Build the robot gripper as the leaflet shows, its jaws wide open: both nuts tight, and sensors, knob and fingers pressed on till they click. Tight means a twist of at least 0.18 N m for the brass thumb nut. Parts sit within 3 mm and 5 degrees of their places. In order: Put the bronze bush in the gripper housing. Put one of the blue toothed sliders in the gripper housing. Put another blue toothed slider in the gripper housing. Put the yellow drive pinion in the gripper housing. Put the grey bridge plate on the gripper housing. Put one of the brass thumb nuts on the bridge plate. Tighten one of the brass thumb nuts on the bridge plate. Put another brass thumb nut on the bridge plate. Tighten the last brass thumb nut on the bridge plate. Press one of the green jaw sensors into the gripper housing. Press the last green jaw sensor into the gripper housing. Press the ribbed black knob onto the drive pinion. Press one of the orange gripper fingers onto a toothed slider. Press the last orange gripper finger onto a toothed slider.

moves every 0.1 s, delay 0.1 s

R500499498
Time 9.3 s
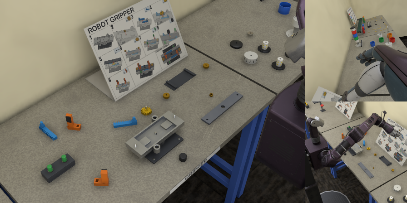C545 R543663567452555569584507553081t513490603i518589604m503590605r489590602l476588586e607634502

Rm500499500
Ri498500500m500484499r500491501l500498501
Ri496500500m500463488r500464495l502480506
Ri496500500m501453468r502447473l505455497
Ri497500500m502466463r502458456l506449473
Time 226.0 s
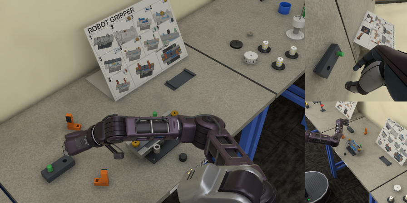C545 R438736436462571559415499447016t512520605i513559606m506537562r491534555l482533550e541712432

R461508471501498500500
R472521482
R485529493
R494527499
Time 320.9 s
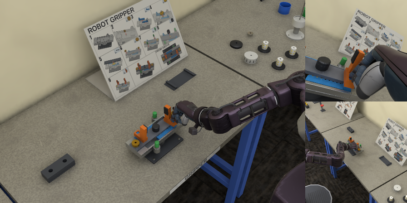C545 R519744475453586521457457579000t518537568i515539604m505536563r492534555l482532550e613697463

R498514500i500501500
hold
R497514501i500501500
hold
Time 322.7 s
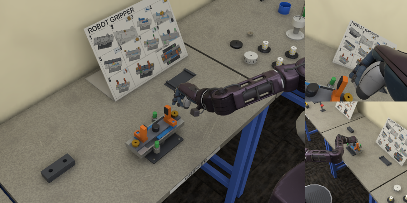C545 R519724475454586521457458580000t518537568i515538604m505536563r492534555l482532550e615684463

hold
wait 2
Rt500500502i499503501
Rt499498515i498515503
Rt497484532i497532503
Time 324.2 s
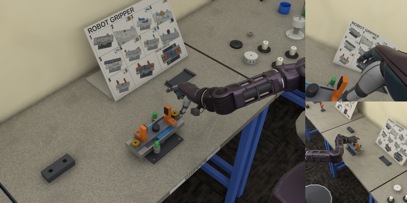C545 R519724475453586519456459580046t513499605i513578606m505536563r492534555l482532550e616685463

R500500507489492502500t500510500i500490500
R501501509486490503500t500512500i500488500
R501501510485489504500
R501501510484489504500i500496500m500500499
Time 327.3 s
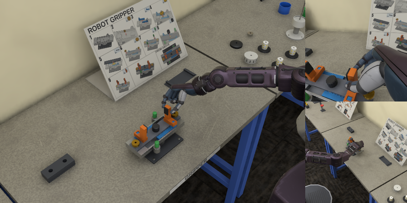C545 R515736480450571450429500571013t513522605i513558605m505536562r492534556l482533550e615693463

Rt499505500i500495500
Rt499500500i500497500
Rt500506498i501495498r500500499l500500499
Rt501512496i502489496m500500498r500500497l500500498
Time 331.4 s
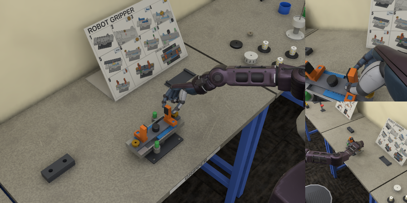C545 R515735480452571448429503571018t512518604i512560605m506537561r491534554l482533549e615692463

R500486499
R500477498l501500501
R502470496
R509465489
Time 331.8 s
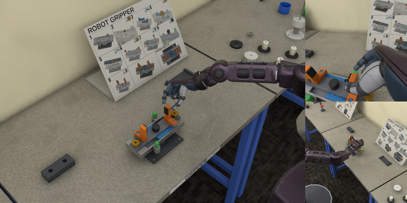C545 R516728480452571448429503571018t512518604i512560605m506537562r491534555l482533550e616688463

R517463481e525471497
R524463475e531469495
R526464472
R525467473
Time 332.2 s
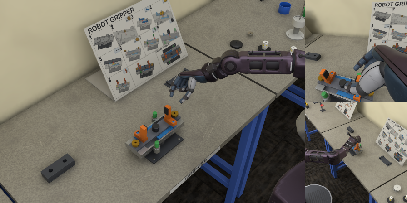C545 R522715473451571449430503571018t512518604i512560605m506537562r491534555l482533550e623679462

R522471475
R516479481
R510485486
R505492493
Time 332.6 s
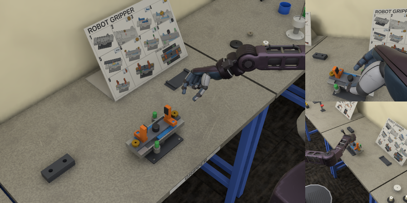C545 R530705465451571449430503571018t512518604i512560605m506537562r491534555l482533550e634672459

hold
hold
hold
R499500498
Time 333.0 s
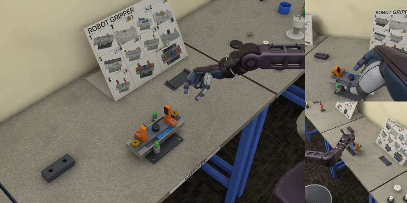C545 R531704464452571448429503571018t512518604i512560605m506537562r491534555l482533550e635671459

hold
hold
hold
hold
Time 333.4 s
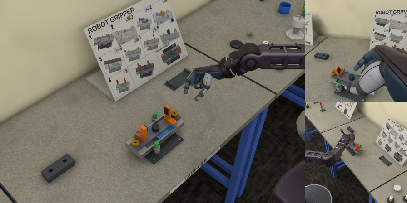C545 R531704464452571448429503571018t512518604i512560605m506537562r491534555l482533550e635672459

hold
hold
hold
hold
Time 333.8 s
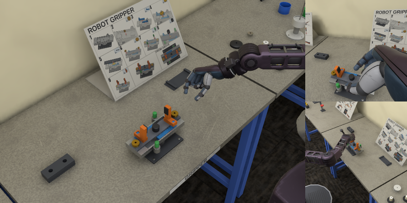C545 R531704464452571448429503571018t512518604i512560605m506537562r491534555l482533550e635672459

done
